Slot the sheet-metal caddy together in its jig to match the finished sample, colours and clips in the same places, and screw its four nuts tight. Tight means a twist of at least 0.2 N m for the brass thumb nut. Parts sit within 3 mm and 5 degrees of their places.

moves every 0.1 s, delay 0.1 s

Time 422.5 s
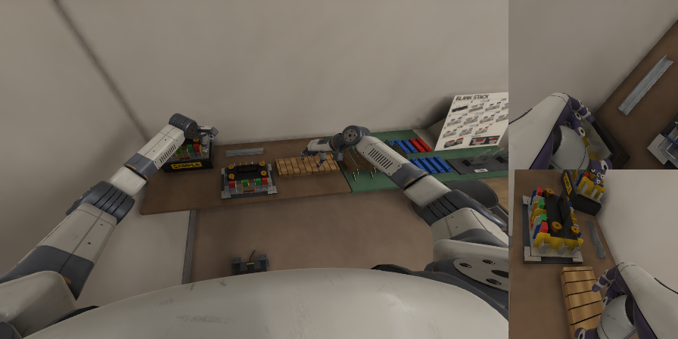C553 R562650373500600500418500557039t515509624i515584626m507544574r490540566l478539559e613594286 L445645394500600500484500401040t515491624i515416625m506456574r490460567l479461560e407596295 E493553

hold
hold
hold
hold
hold
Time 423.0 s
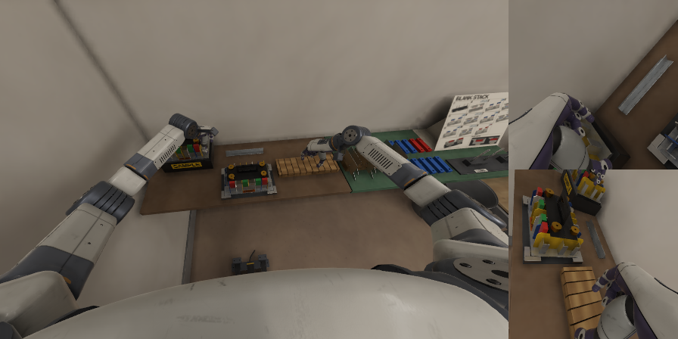C553 R562650373500600500418500557039t515509624i515584626m507544574r490540566l478539559e613594286 L445645394500600500484500401040t515491624i515416625m506456574r490460567l479461560e407596295 E493553

done
